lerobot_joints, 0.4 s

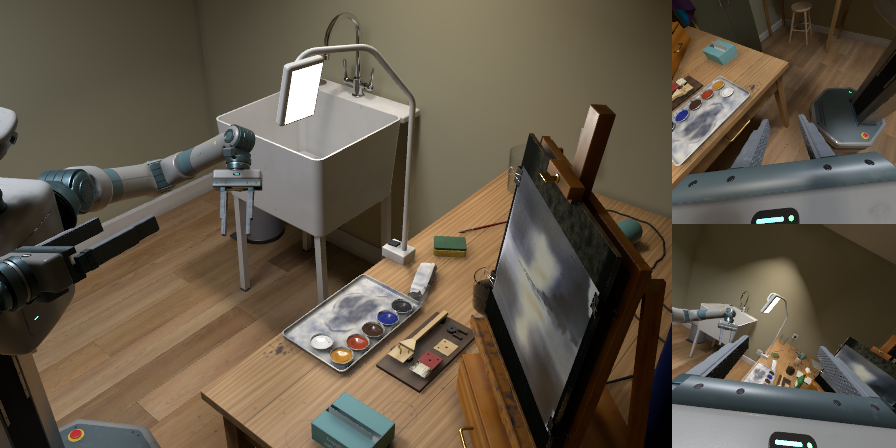R joints 70 54 -1 120 -66 71 -10, 459 -235 597, 42 91 -7, 87 -38 33, 128. L joints 7 64 18 114 -65 97 -51, 435 391 174, 9 -71 -70, -99 -13 0, 54. Torso joints 602. Base. Camera 902 -1025 1147, -12 83 -54, 99 13 -1
{"right_j1.pos": 69.9, "right_j2.pos": 54.4, "right_j3.pos": -1.0, "right_j4.pos": 120.4, "right_j5.pos": -66.4, "right_j6.pos": 70.7, "right_j7.pos": -10.4, "right_grip.pos": 100, "left_j1.pos": 7.0, "left_j2.pos": 64.3, "left_j3.pos": 17.6, "left_j4.pos": 114.2, "left_j5.pos": -64.8, "left_j6.pos": 96.6, "left_j7.pos": -51.2, "left_grip.pos": 42, "t1.pos": 601.7, "forward.pos": 0.0, "left.pos": 0.0, "turn_left.pos": 0.0}

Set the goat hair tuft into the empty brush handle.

{"right_j1.pos": 69.9, "right_j2.pos": 54.3, "right_j3.pos": -1.1, "right_j4.pos": 120.3, "right_j5.pos": -66.5, "right_j6.pos": 70.7, "right_j7.pos": -10.6, "right_grip.pos": 100, "left_j1.pos": 7.4, "left_j2.pos": 64.4, "left_j3.pos": 17.1, "left_j4.pos": 114.0, "left_j5.pos": -64.9, "left_j6.pos": 96.6, "left_j7.pos": -51.2, "left_grip.pos": 42, "t1.pos": 601.7, "forward.pos": 5.5, "left.pos": 4.0, "turn_left.pos": -1.6}
